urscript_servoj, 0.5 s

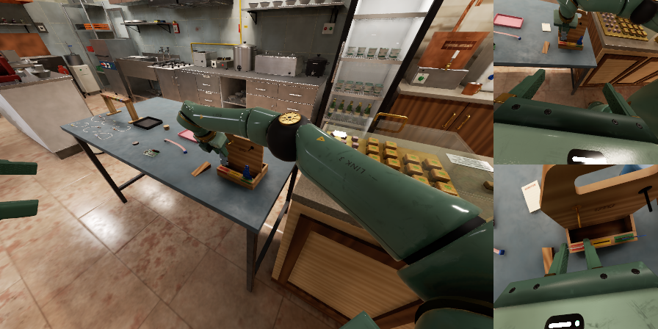R joints 103 2 -104 40 -138 102 -117, 705 -155 126, 29 -39 -87, -81 -58 -1, 29. L joints 65 64 -24 120 -94 85 -40, 462 202 316, 31 -78 -55, -92 -39 2, 110. Torso joints 268. Camera 174 -34 494, 72 -31 -63, -40 -92 0
servoj([1.8054, 0.0302, -1.8181, 0.6921, -2.4114, 1.7757, -2.0464]) # right
rq_move(187) # right
servoj([1.1264, 1.1174, -0.4159, 2.0970, -1.6427, 1.4841, -0.6992]) # left
rq_move(0) # left
set_torso([0.268])

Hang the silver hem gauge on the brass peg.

servoj([1.8214, 0.0830, -1.8214, 0.7333, -2.4046, 1.7717, -2.0580]) # right
rq_move(196) # right
